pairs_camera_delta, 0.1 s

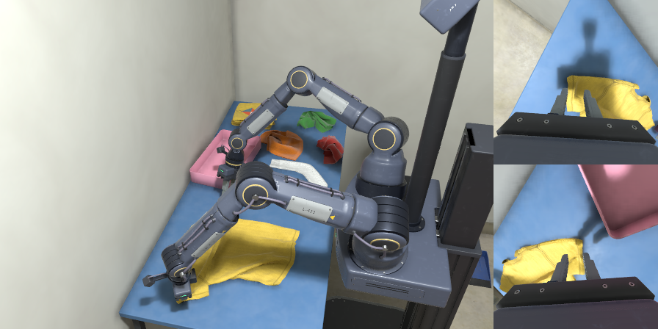R -72 108 1685, -18 89 41, 69 -18 70, 28. L -195 385 1334, -5 60 80, -25 -78 57, 31. Base. Camera 1159, -3 -80 -60

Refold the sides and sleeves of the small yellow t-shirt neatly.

R: position x=+2 y=-13 z=-8 rotation rx=+1.2 ry=-1.6 rz=-2.1 grip=+5 | L: position x=+1 y=-10 z=-12 rotation rx=-1.0 ry=+2.0 rz=+1.6 grip=-1 | base forward=+0 left=+0 turn_left=+0.0
